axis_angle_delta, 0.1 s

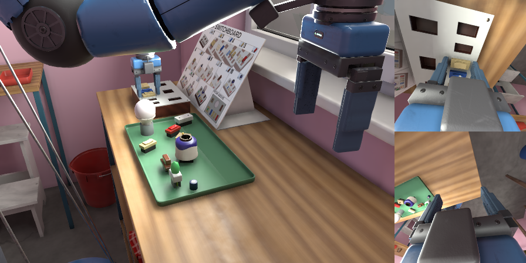R 570 -294 279, 0 0 -100, 0 -100 0, 94. L 354 456 60, 0 0 -100, -98 -21 0, 56. Base. Camera 356 -625 457, 14 87 -46, 99 -17 -2

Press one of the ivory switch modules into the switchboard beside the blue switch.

right position: 0.0 0.0 0.0
left position: 0.0 0.0 0.0
base: 0.0 0.0 0.0
